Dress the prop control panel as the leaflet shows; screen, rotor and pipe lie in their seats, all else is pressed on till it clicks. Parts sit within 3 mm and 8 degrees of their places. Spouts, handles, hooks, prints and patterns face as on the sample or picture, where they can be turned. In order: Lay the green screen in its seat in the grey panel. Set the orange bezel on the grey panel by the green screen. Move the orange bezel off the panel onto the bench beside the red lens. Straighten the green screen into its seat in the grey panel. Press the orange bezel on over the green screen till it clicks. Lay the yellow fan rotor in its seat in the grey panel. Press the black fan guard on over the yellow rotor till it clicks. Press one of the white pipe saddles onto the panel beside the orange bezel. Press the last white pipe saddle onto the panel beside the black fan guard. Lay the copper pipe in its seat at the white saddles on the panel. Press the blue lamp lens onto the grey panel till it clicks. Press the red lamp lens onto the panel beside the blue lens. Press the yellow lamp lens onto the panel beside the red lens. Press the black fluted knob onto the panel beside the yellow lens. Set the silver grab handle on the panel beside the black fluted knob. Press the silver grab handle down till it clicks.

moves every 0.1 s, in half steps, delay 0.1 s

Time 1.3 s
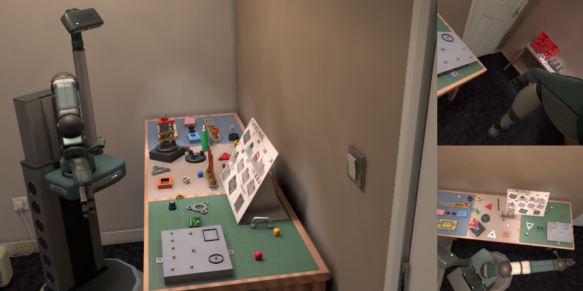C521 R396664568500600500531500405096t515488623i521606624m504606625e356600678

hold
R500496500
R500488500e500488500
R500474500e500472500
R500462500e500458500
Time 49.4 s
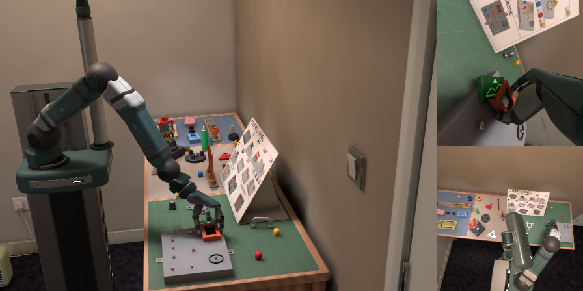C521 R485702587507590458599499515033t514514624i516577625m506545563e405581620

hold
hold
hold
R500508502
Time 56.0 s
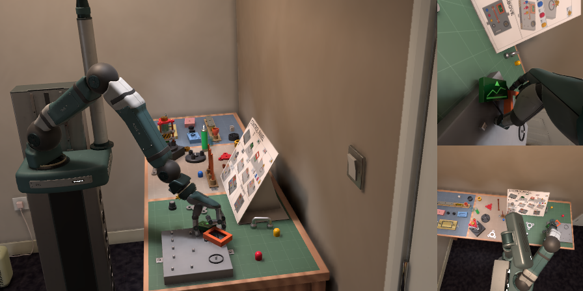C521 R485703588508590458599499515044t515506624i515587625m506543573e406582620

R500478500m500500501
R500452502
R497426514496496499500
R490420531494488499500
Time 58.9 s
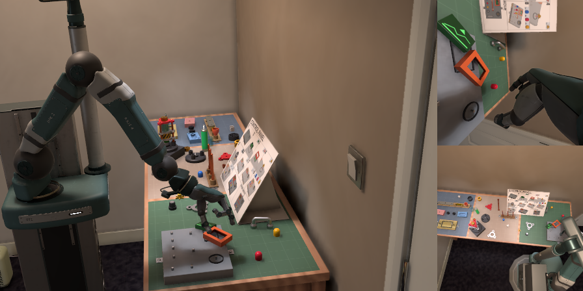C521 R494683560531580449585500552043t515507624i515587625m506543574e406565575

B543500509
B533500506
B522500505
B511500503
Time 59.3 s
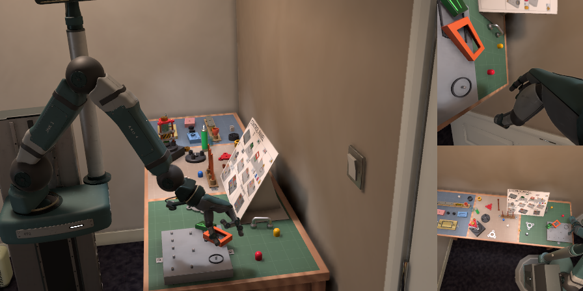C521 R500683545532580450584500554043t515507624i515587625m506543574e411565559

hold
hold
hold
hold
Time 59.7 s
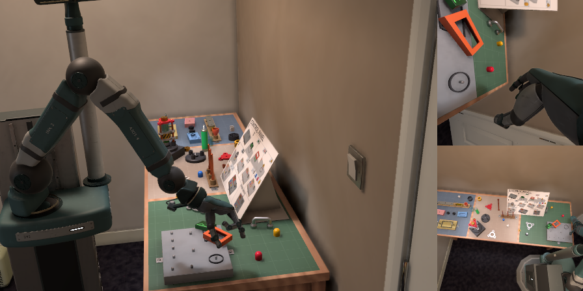C521 R500683544533580450584500555043t515507624i515587625m506543574e411565556

R495500521500496500500
R490500549500490500500
R483498576500486500500
R478498589502482500500
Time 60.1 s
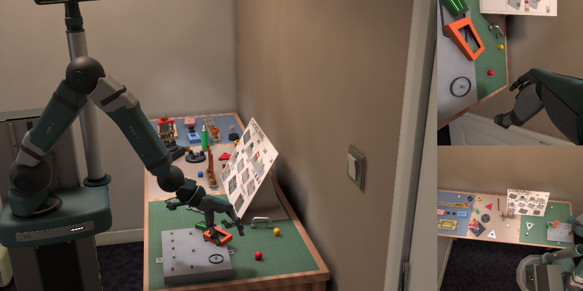C521 R500683548534580451582500557043t515507624i515587625m506543574e411565558

R472498598502480500500
R467500601502478500500
R463504600502478500500
R463512592502480500500
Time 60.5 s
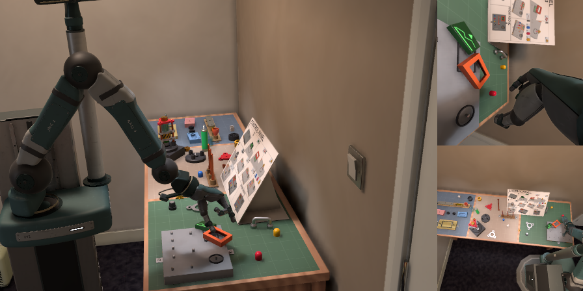C521 R494682567540580456573500568043t515507624i515587625m506543574e408563564

R474526564501486502500
R486538532
R495528511
R499512506
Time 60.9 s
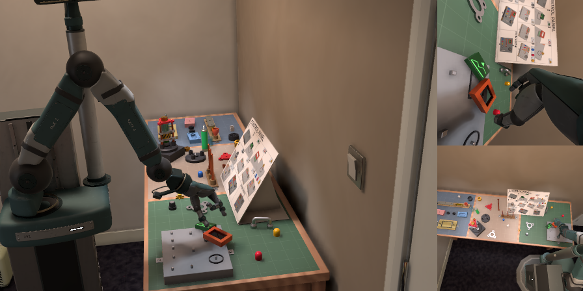C521 R489687580544581461566500575043t515507624i515587625m506543574e409564569

R499500504
hold
hold
hold
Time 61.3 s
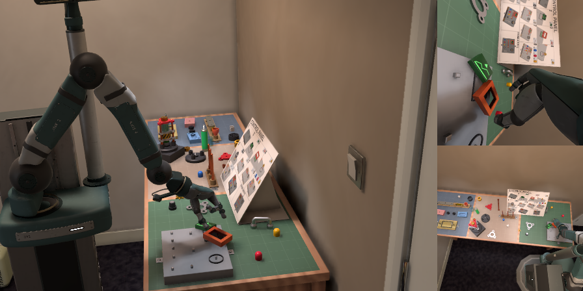C521 R489689581544581461566500575043t515507624i515587625m506543574e410565570

hold
R504520501499498498500
R508540502
R508552502499498498500
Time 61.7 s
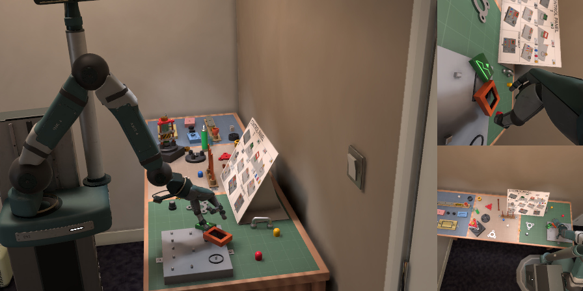C521 R489691581545581461566500575043t515507624i515587625m506543574e411566570

R506548501
R502542500
R500534500
R500520500
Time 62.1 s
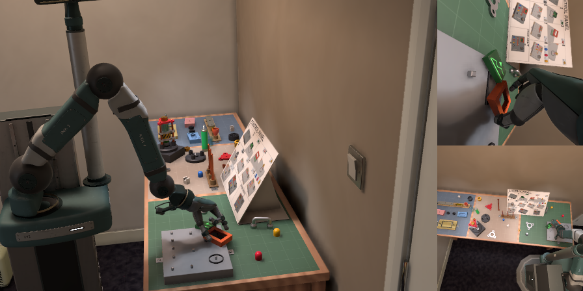C521 R490701581545580461565500576043t515507624i515587625m506543574e419573572

hold
hold
hold
Rt500505500i500494500
hold
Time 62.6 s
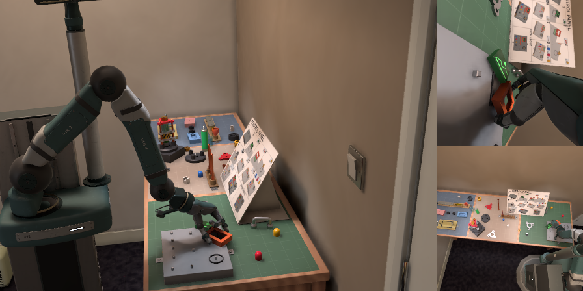C521 R490702581546580461565500576043t515507624i515587625m506543574e421575572

Rt500505500i500494500
Rt500504500i500495500
Rt500504500i500495500
Rt500501500i500497500
Rt501507500i501493500m500500498
Rt501512499i501488499m500500497
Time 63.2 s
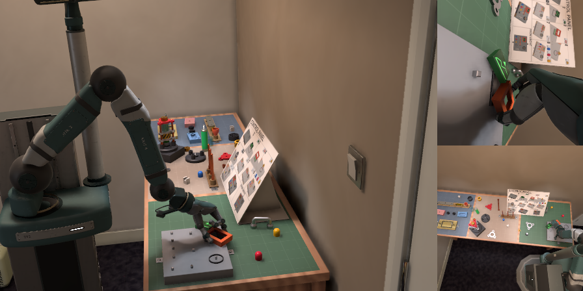C521 R490702581546580461565500576035t515512624i515580625m506543574e421575572

Rt501513499i501488499m500500497
Rt501515498i501486498m500500497
Rm500500497
Rm500500497
Rm500500497
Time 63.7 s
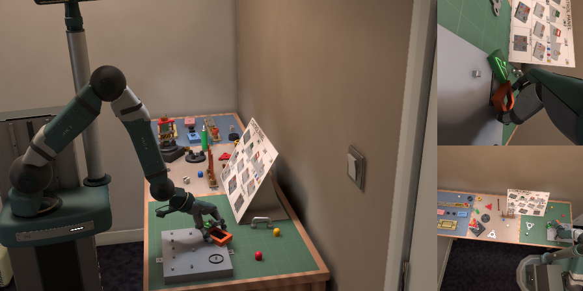C521 R490702581546580461565500576033t515513624i515579625m506543570e421575572

R500486500t501516498i502484497m500500497
R500464500m500500497
R508440500498500500500t500517498m500500497
R526424502499498498500i501484498
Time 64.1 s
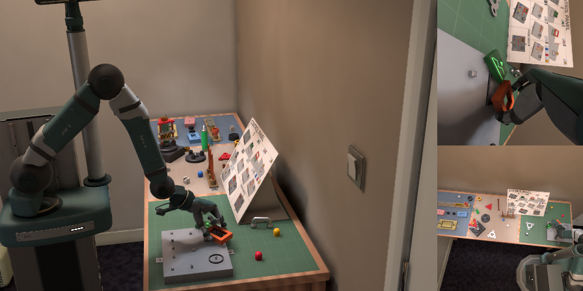C521 R491699581546580461565500576033t515513624i516578625m506543566e419572572

R555440503497498495500
R582480504497498495500t501517498m500501498
R598518504495498495500
R599536506496498493500
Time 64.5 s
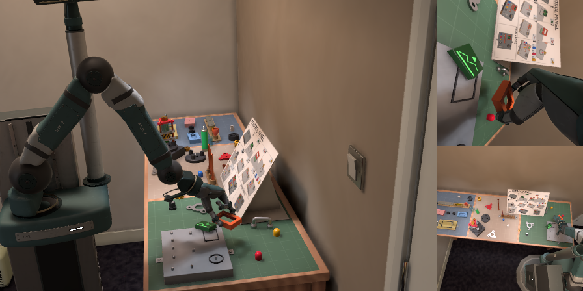C521 R501688582548578460564500576033t515514624i515579625m506544564e415569571

R577542505
R543548502499500496500
R516540502
R504522501
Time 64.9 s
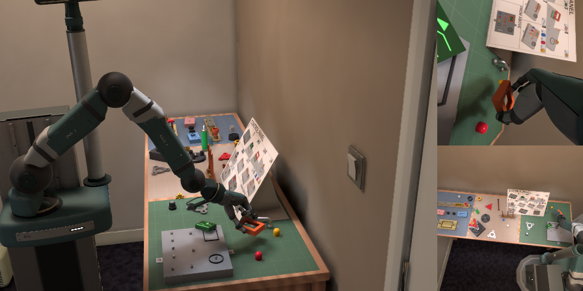C521 R517696582551576459564499577033t515514624i515579625m506544563e426580572

hold
hold
hold
hold
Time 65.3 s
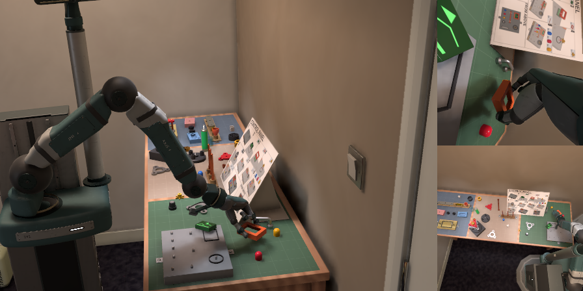C521 R517699583551575459564499577033t515514624i515579625m506544563e428582572

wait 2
R500520502
R500538502
R500544502502500500500
R500536500
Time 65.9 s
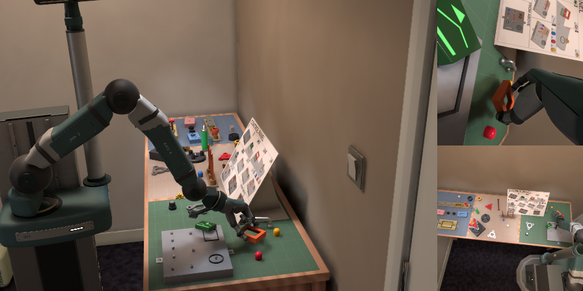C521 R517703583551575459564499577033t515514624i515579625m506544563e430585573

R498530500
R500524500500500500500
R500516500
hold
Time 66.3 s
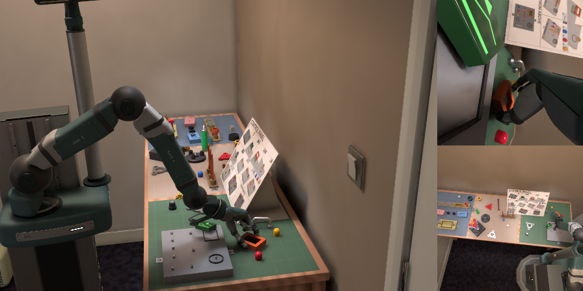C521 R517710583551576459564498577033t515514624i515579625m506544563e433590573

hold
R500500500505504505500t502514498i501485498m500501500
R502498500507508512500t502511499i501488499
R502496499510512517500t502509499i501491499
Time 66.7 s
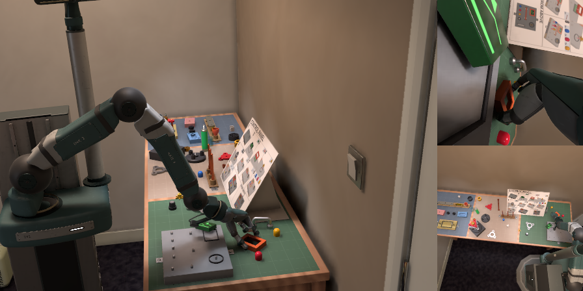C521 R517710583550577459565498576033t515514624i515579625m506544563e434590573

R502496499514516518500t502507499i501493499
R504498499517518516500t501506500m500500501
R504498499517518515500t500505500i500494500m500499502
R504498499515518514500i500495500m500499503
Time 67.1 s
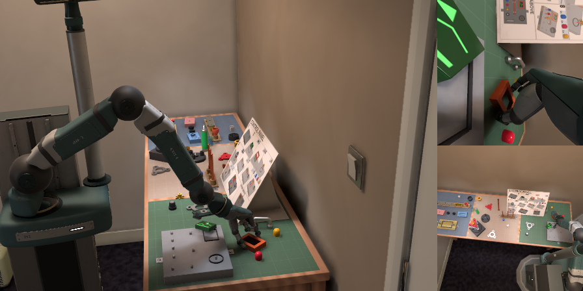C521 R517710583536586463572500569034t516513624i515579625m506545563e433589572

R502498499515520514500t500505500i500496500m500499503
R502498499516520512500t500504500m500500503
R503498497516522510500m500500503
R503498497516522510500i501496500
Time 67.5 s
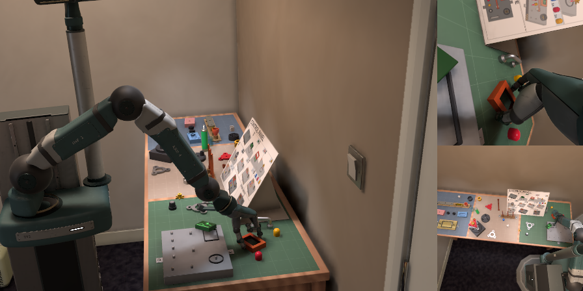C521 R518710583523592469581500559035t516512624i515579625m506544566e433589572

R503500497516522510500
R502500499517522508500m500500501
R502498499517522508500
R501500496517522508500t500504500
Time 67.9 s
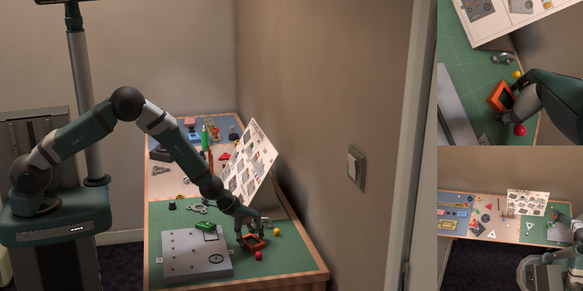C521 R518710583512597477589500545035t515512625i515579626m506544568e433589571

R501500496515522506500m500500501
R501500496516522504500
R500500498517524504500i500497500
R500500498517524504500
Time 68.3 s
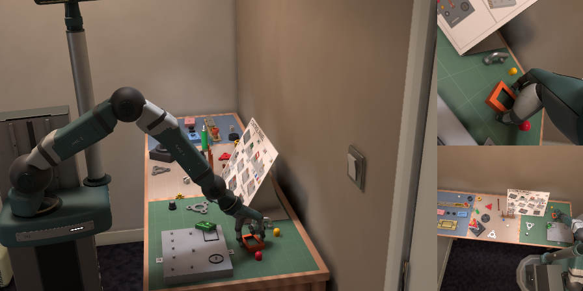C521 R518710582505599487595500530035t515512625i515580626m506544569e433589570

R501500496516522504500
R501500496514520503500
R501500496512516503500
hold
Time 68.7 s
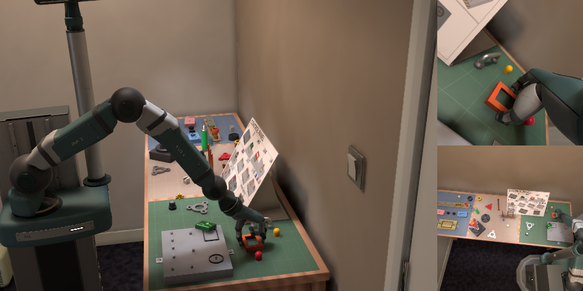C521 R518710582501600498599500515035t515512625i515580626m506544570e434589569

hold
R500500500500500500500
hold
Rt501503500
Rt500501500i500499500
Rt500499500i500501500
Rt500497500i500504500
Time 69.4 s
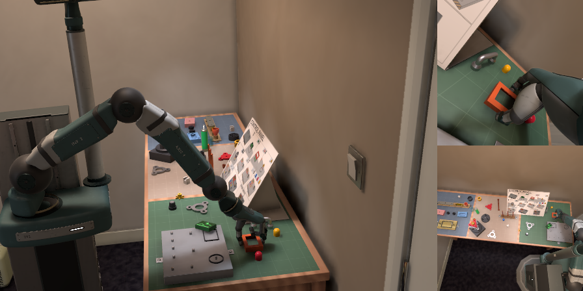C521 R518710582500600500599500511035t515512625i515580626m506544570e434589569

Rt500495500i500505500
Rt500495500i500506500m500500502
Rt500497500m500500503
Ri500502500m500500504
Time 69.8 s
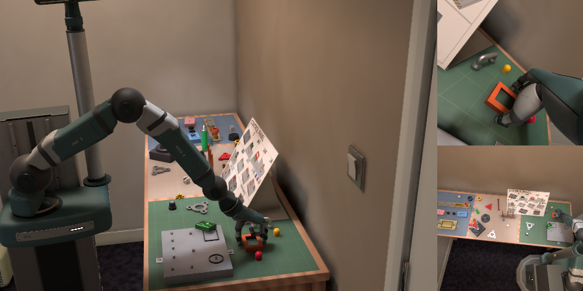C521 R518710582500600500599500511043t515507625i515586626m506544571e434589569

hold
hold
R498472500
R496444501t500504500i500496500
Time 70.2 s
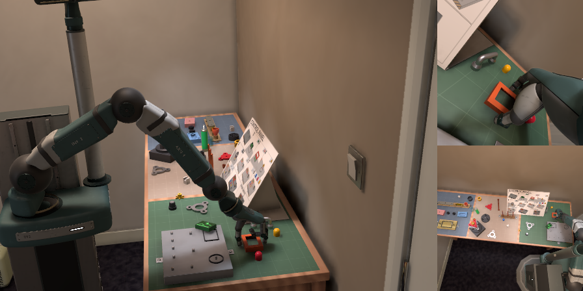C521 R518710582500600500599500511044t515507625i515587626m506544574e434589569

R485422509495490497500i500491500
R469420519489480495500i500497500
R456436526485472492500t500503500i500496500
R450460529482468491500t500503500i500498500
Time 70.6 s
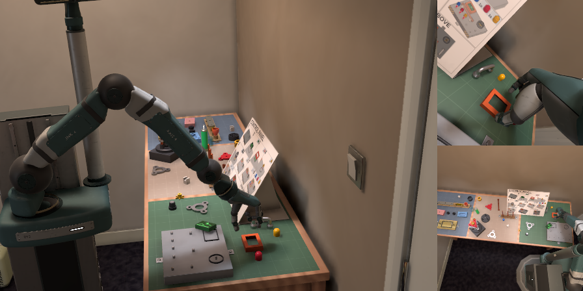C521 R514694584503600495598498520038t515510625i515581626m506544574e426580569

R447478530482466491500t500503500
R448480528482468491500t500503500
R446482528480468489500t501501500i501497500
R444482525480466489500t501501500i501496500m500499498
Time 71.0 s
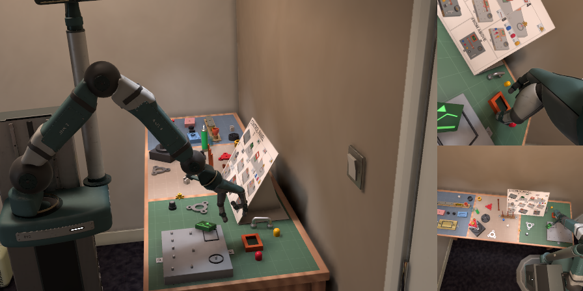C521 R504689589513598484590495542033t515513625i515579626m506544574e418571571

R444486525480466489500t500501500i500498500m500499500
R444486525480468489500t500502500i500501500m500500501
R445488523480468489500
R445488521480468489500t500501500i500502500
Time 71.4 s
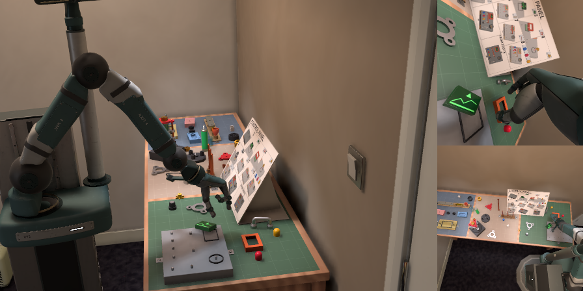C521 R493686594526593474577495563031t515515625i516577626m506543574e410566573

R444490519481468487500
R446498518483470487500
R462518513486478490500
R478534507493488496500
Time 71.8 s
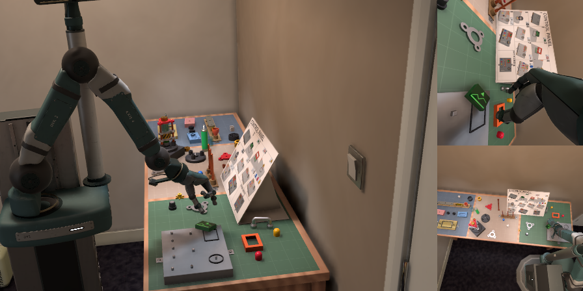C521 R482684597541586469562499579031t515515625i516578626m506544575e404562574

R491530504496496499500
hold
R498500501500500500500
R500500500
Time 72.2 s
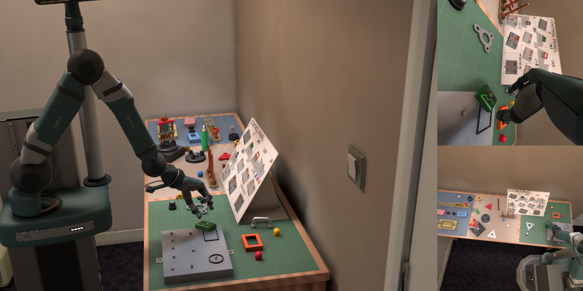C521 R481689598543585469559500581031t515515625i516578626m506544575e406564576

hold
hold
hold
R500510500499502506500
R501520502499502512500
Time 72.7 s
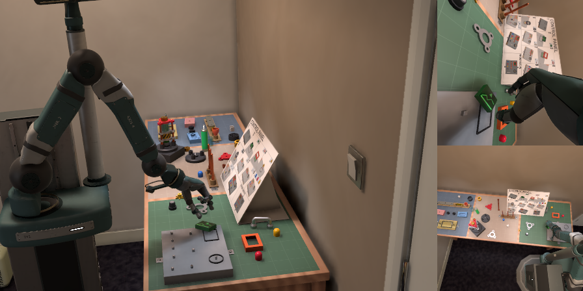C521 R481689598543585469559500581031t515515625i516578626m506544575e407564576

R503532503498504516500
R505536503498504518500
R504538501499502514500
R502536500498502508500
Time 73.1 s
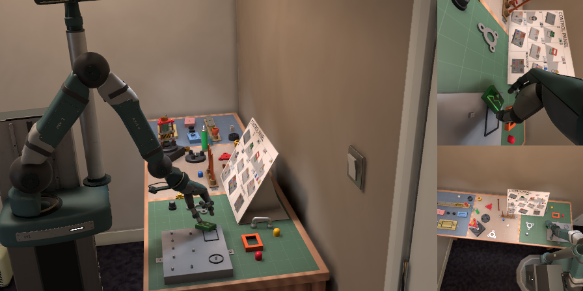C521 R481695598533588467560507579031t515515625i516578626m506544575e410567577

R498532501
R498526501
R500514502
R500506500500500500500
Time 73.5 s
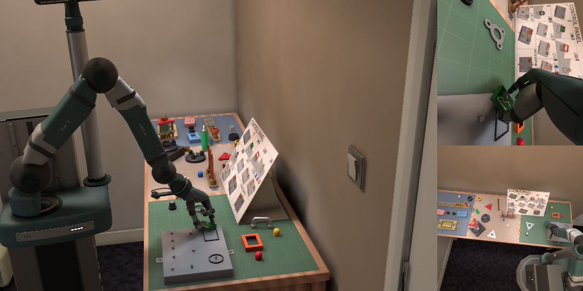C521 R481702598530589466561510579031t515515625i516578626m506544575e415571579

hold
hold
Rt500505500i500494500
hold
Rt500505500i500494500
